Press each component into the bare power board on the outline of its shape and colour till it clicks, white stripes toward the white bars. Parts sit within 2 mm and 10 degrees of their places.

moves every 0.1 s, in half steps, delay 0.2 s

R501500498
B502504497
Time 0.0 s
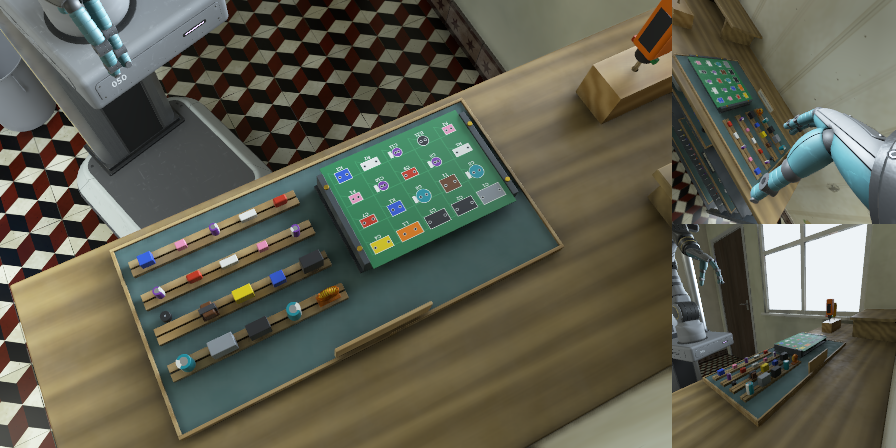C568 R439617351500600500569500428081t513490603i518589604m503590605e388584438

B507513488
B515524475
B522535464
B528544456
B532549451
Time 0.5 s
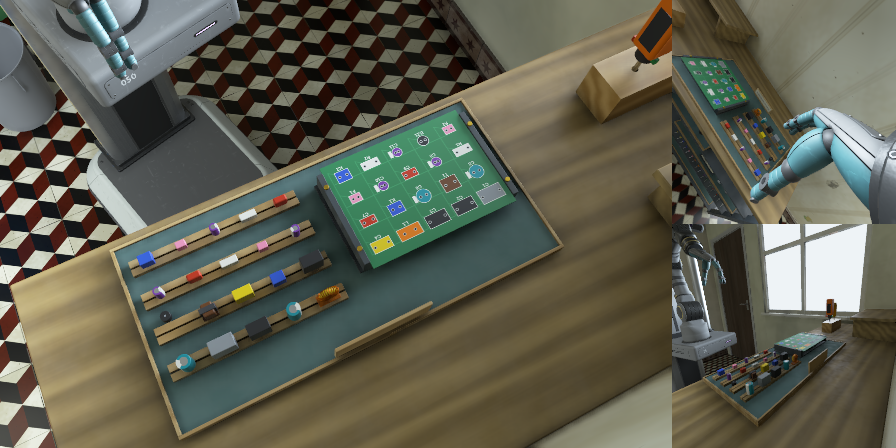C568 R442617350500600500566500425081t513490603i518589604m503590605e394584439

B533551448
B532550449
B529545454
B524538461
B517528471
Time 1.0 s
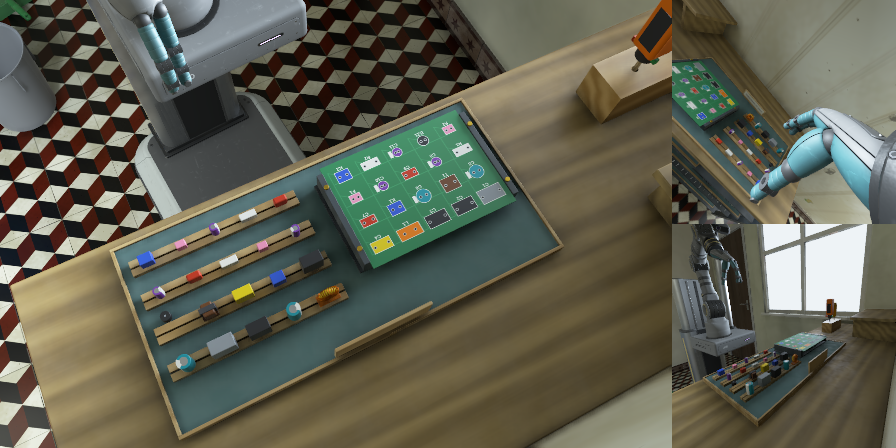C568 R458617347500600500551500414081t513490603i518589604m503590605e425584443

B510517483
hold
hold
hold
hold
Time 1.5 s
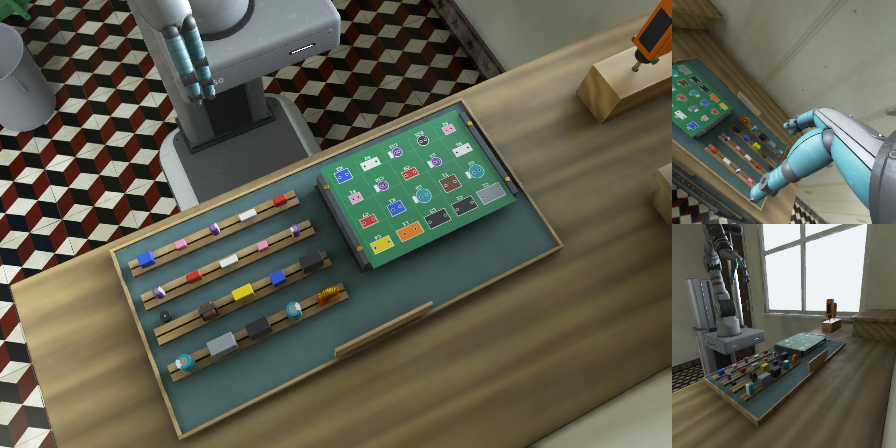C568 R463617344500600500544500410081t513490603i518589604m503590605e441584443

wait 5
Ri501500500m501500500
Ri502500500
Rm502500500
hold
hold
hold
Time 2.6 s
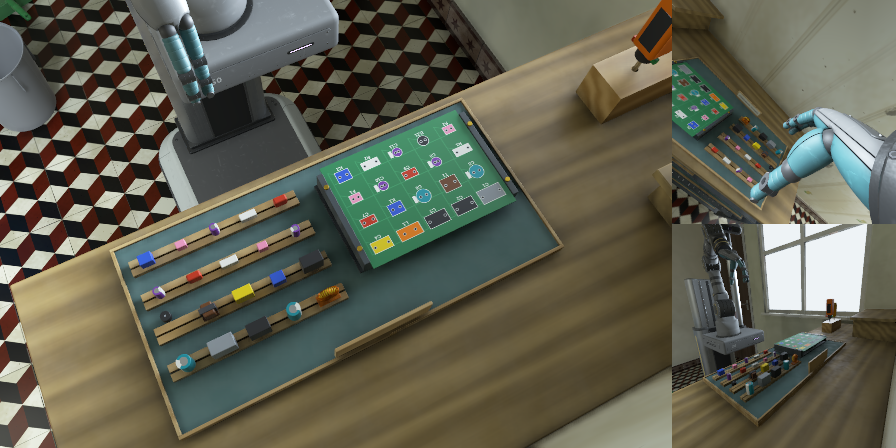C568 R463617344500600500544500410081t513490603i520589604m505590605e441584443

hold
R511516478t500504501i500493501m500496500
R523536456t500509501i500487501m500490500
R537560430t500511501i500486501m500488500
R544578413t500513500i500489500m500488500
R548592408t500511500i500489500m500488500
R548600408t500511500i500489500m500488500
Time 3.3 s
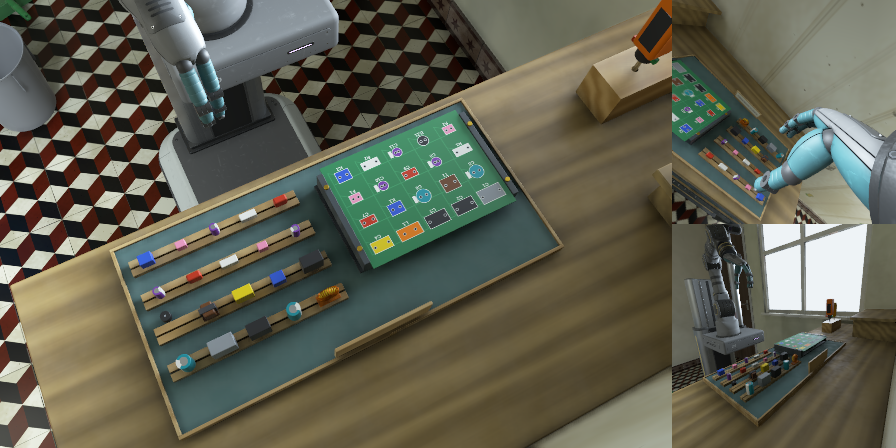C568 R467623337500600500544500410065t513499605i520575606m505579605e442582438

R547606412t500513500i500489500m500488500
R544612417t500511500i500495500m500488500
R538618424t500510500i500494500m500495500
R534624434t500503500m500495500
R527624448t500503500
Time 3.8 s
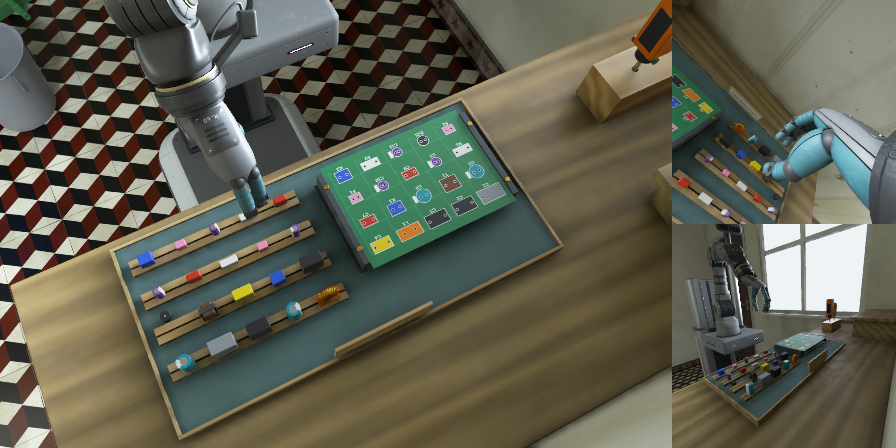C568 R477644319500600500544501410032t513517605i520561606m505561605e449581418

R520618461t500503499i500497499m500497499
R511600476t500502500i500499500m500499500
R505580485
R504556493
R501536496
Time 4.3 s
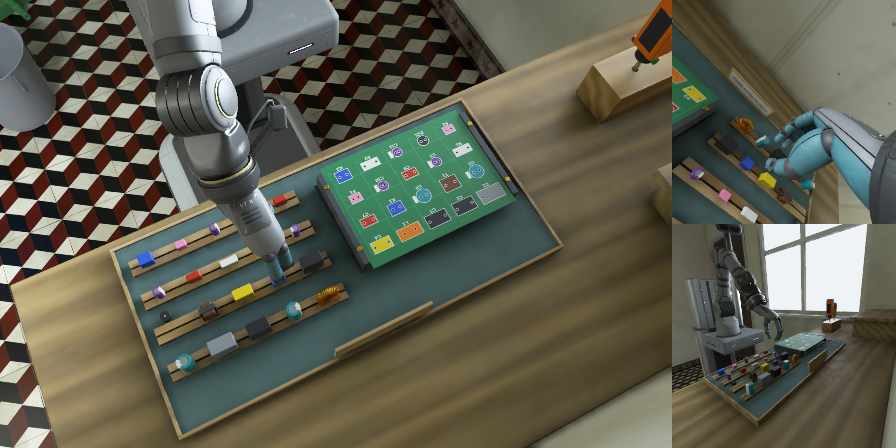C568 R482668309500600500544500410023t513521604i520557605m505558605e455585401

R500522500
R498512500
hold
hold
hold
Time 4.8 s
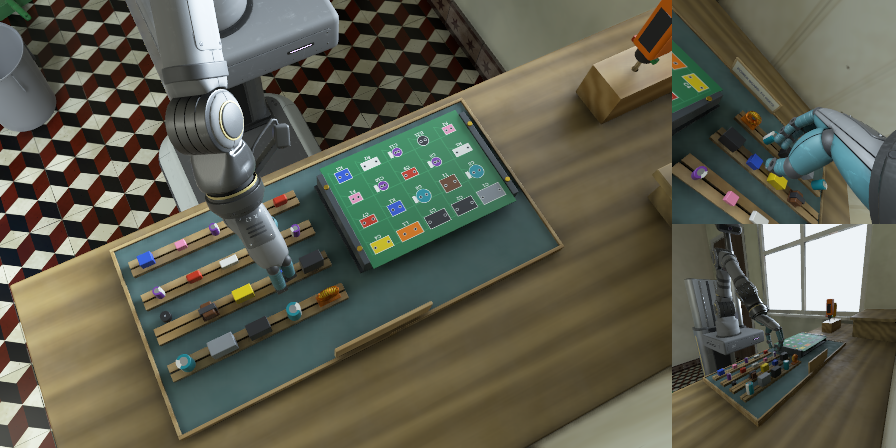C568 R482675309500600500544500410023t513521605i520557606m505558605e455587397

R500512500
R500524502500498500500
R498536502
R498542502
R498546502500498500500
R500546502
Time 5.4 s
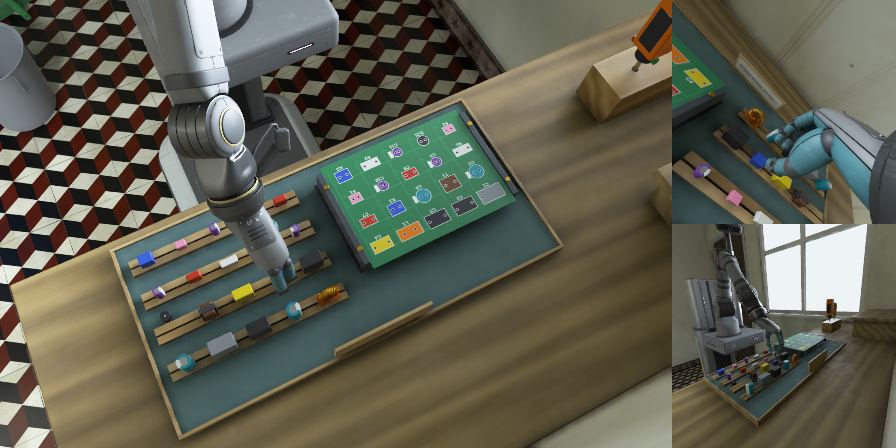C568 R482678309500600500545500411023t513521605i520557606m505558605e455588395

R500540500500498500500
R500532500t500503500i500496500m500497500
R500520500t500505500i500494500m500495500
R500512500t500505500i500494500m500495500
Rt500505500i500493500m500494500
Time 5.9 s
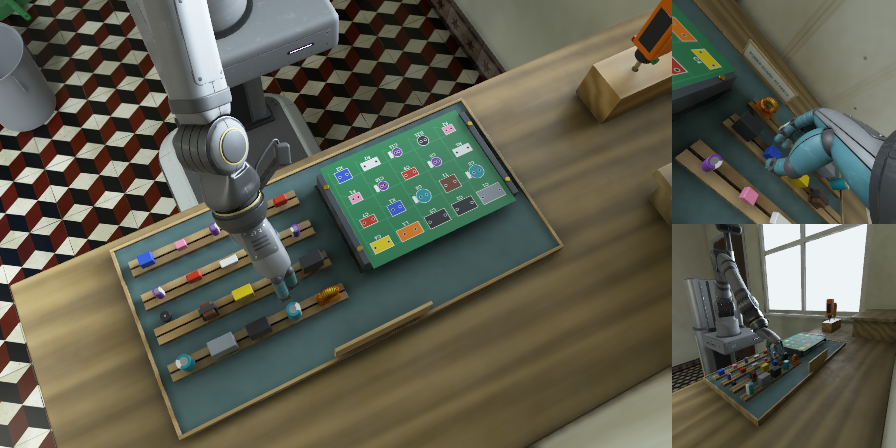C568 R482687309500600500546500411022t513522605i520556606m505557605e453590390

Rt500505500i500498500m500494500
R500494500t500502500i500497499m500499500
R502484502t500506498i499495498m500498498
R507464514t501511496i499492497m499495497
R518446532t501515495i499491497m499493497
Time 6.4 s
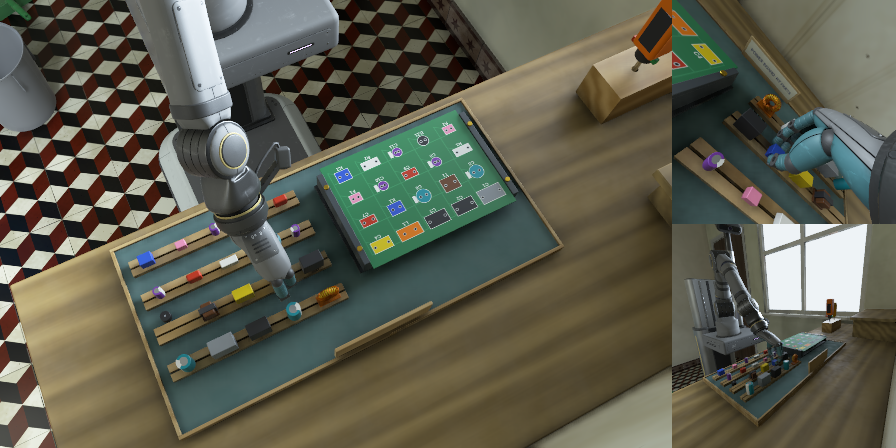C568 R482688309500600500546500411012t513527605i520552606m506552606e452591389

R536440563
R555446589t502514495
R565460609500502500500
R570474617
R567488612
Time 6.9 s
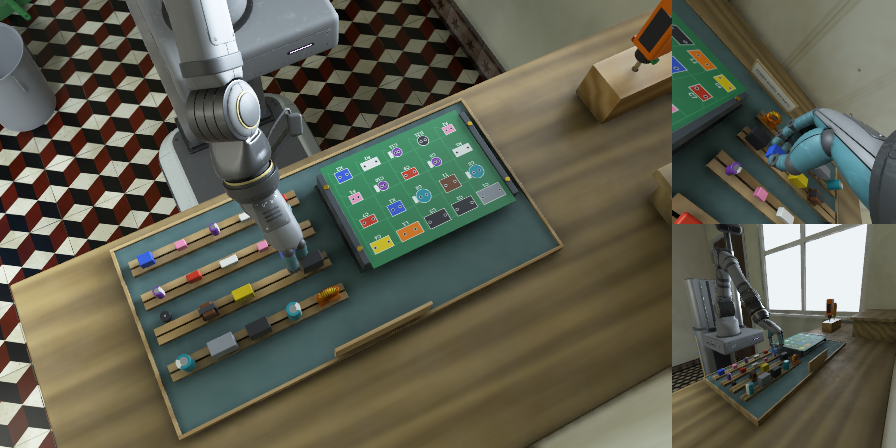C568 R487679318500600500546500411010t512527605i521550606m505551605e455585401

R562498603
R554508585
R545514569
R531518547
R517520528
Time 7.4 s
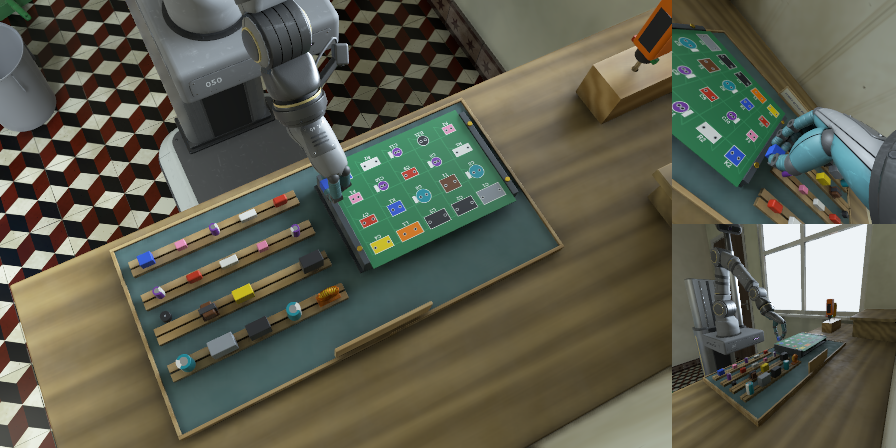C568 R500676340500600499545500411010t512527604i521550606m505551605e455581416

R508516512
R503514505
hold
hold
hold
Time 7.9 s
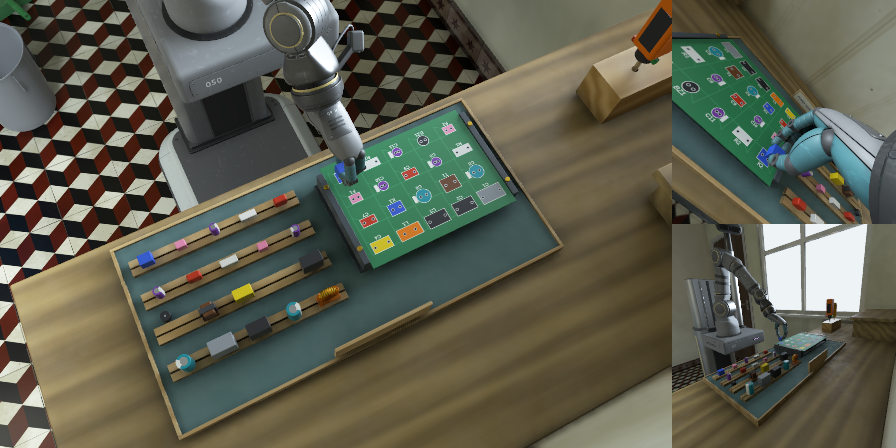C568 R504680347500600500545500411010t512527604i521550606m505551605e455581417

R498500498
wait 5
R498498498
hold
hold
hold
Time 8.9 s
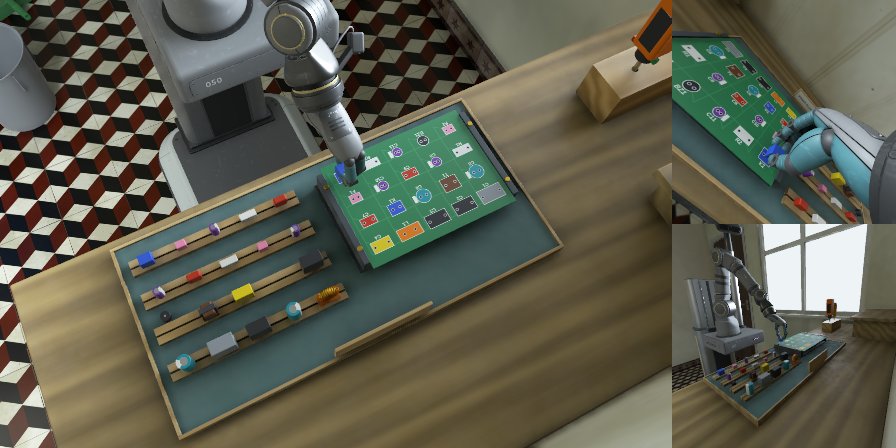C568 R504680347500600500545500411010t512527604i521550606m505551605e456581416

R500504498502508500500
R500506498504512501500
hold
R500504498502506500500t503514495i498491497
hold
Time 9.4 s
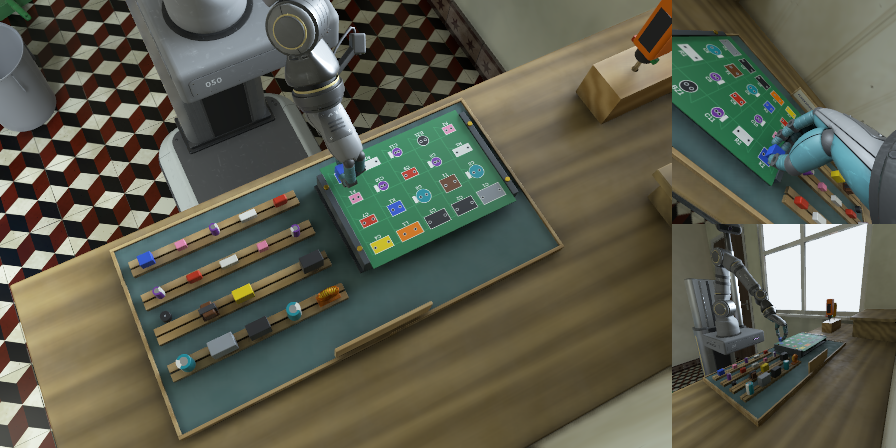C568 R504681347500600501542501409010t512527604i521550606m505551605e456581416

hold
hold
hold
R500500500500502500500
R502502502
R502504502
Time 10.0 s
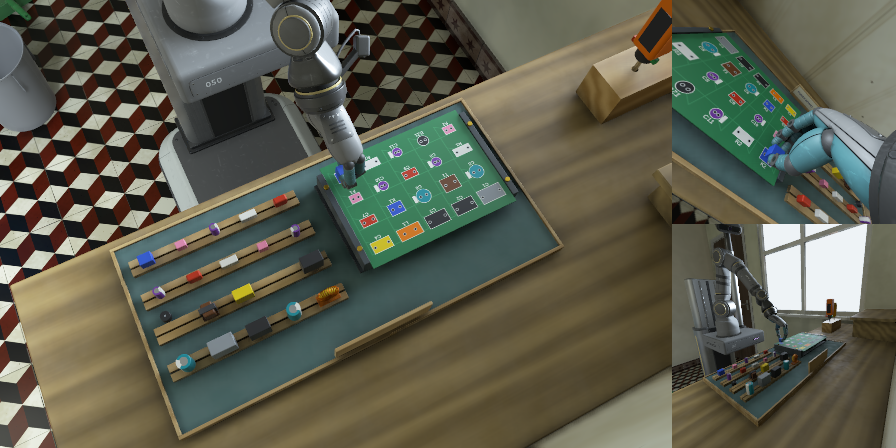C568 R504681347499600501540501408010t513527604i521550606m505551605e457582416

R500508500500502500500
R498508500
R498508500
R498506500
hold
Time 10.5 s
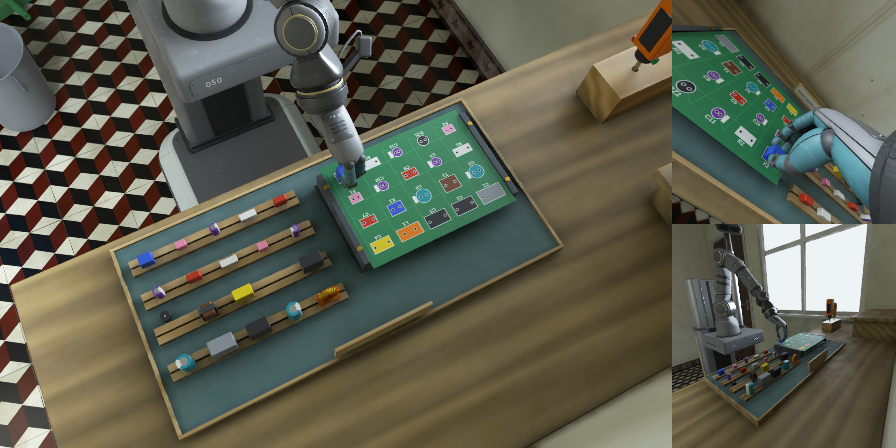C568 R505682347499600501539501408010t513527604i521550606m505551605e458582416

hold
hold
R500504500t503518494i497489496m500492496
R500510500t504526489i496485494m500488494
R500516500t505529486i496484493m500487493
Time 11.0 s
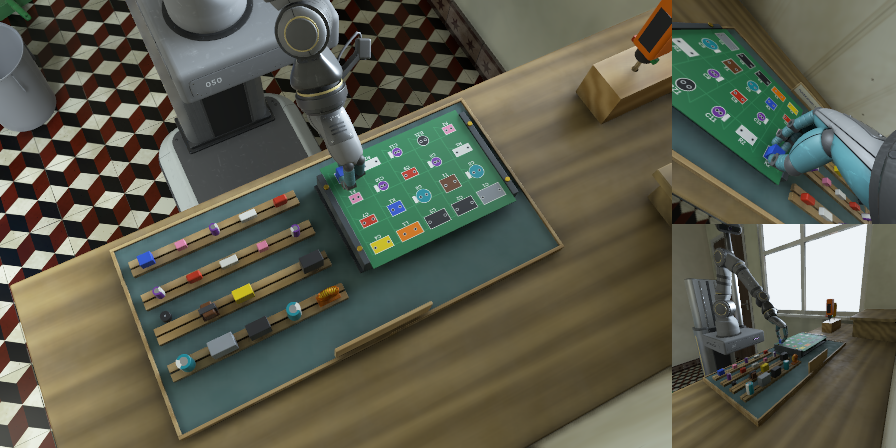C568 R505683347500600501539501408010t513527604i521550606m505551605e458582415

R498520500
R498520500m498488495
Rt503528487i500484494m498488495
hold
hold
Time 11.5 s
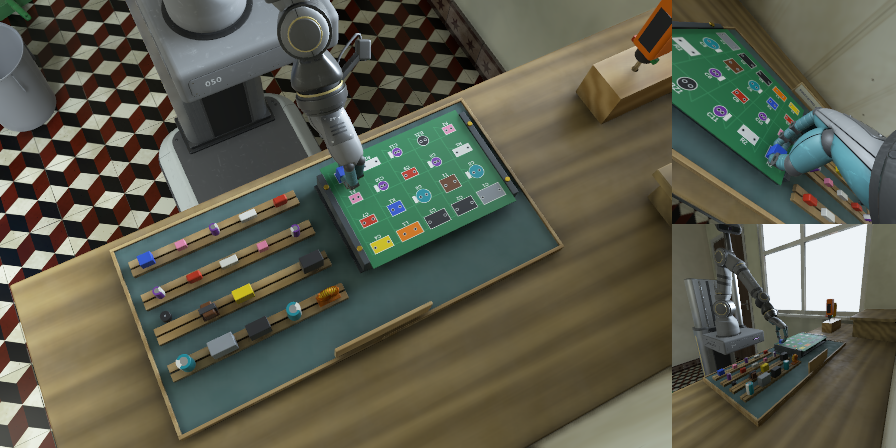C568 R505684347500600500539500408009t513528604i517550605m506550604e460582415

hold
hold
R500508500t501515495i498492497m499493497
R500500498t499500500i499500500m500499500
Rt500499500i500501500m500501500
R500500498t500498500i500501500m500501500
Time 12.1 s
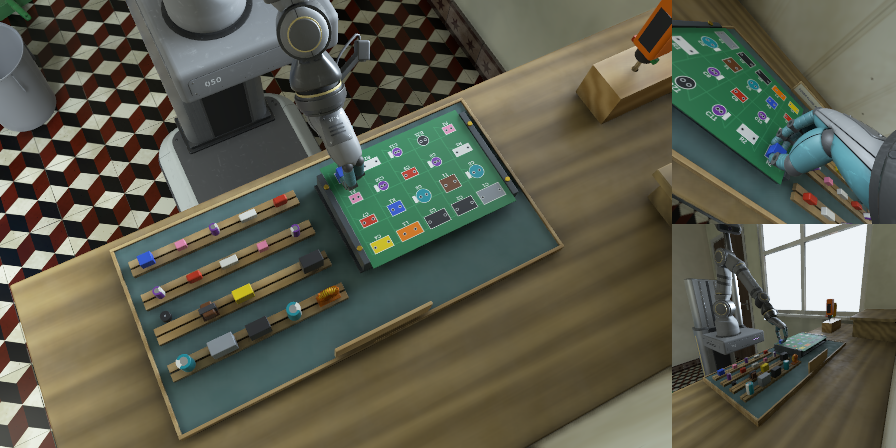C568 R504684347500600500538500408009t513528604i521550606m507550604e460582415

Rt500499500i500502500m500502500
R498496498t500498500i500502500m500502500
R488480489t500497500i500503500m500503500
R472464478500498500500m500502500
R453460462498496500500t500499500i500502499m499501500
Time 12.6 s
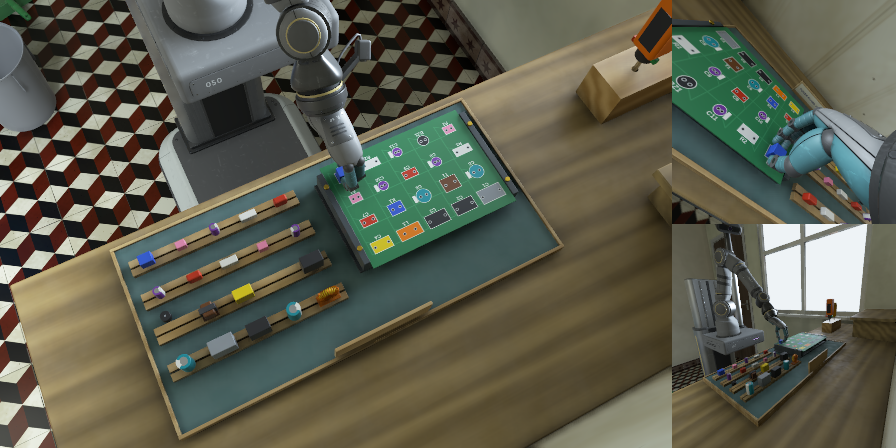C568 R504684347499600501539501408015t513526604i521553606m507553605e459582415

R439464451500494500500
R430472443500494500500i499500500
R423480437500494500500
R420486434498492500500
R413492429498492500500m499500501
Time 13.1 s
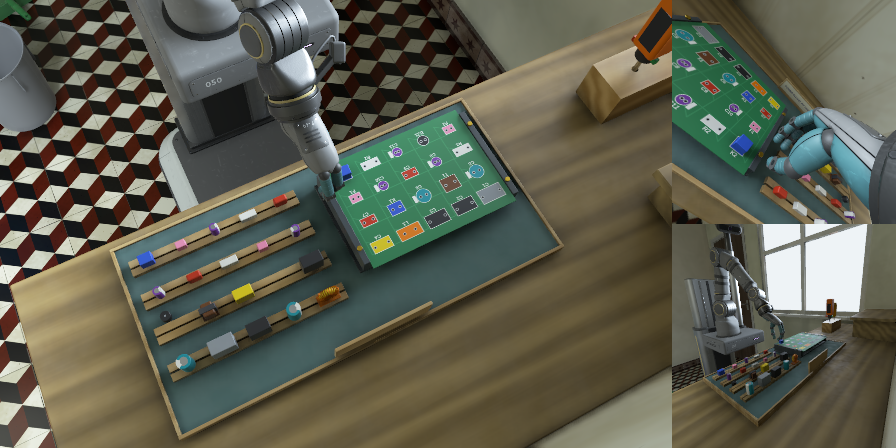C568 R495677340499600501541501409019t513523604i521555605m506555605e453581416

R406496423498490500500
R404502421498490498500
R408508424498492498500
R421512437498494500500
R441516451
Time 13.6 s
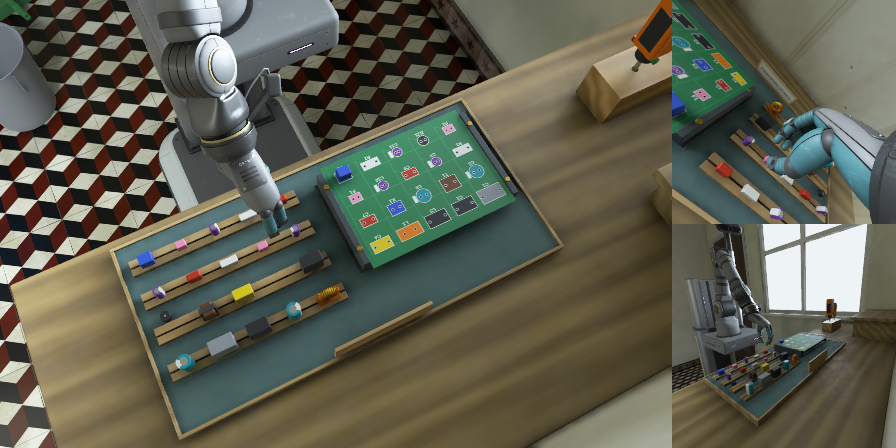C568 R477675325500600501545501411019t513523604i520555606m505555606e453582409

R460518467
R477518481
R489516492
R496512497
hold
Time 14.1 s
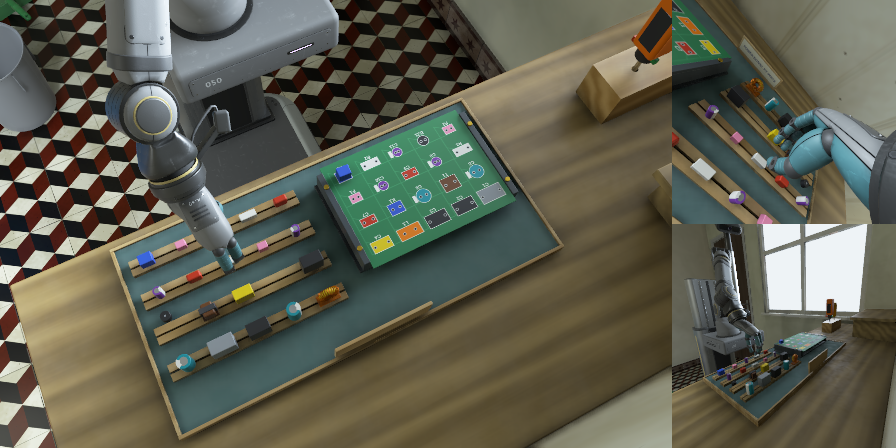C568 R465679315500600500548500412019t513524604i520555606m505555606e453585400

R500504500
hold
hold
hold
R500512498500502500500
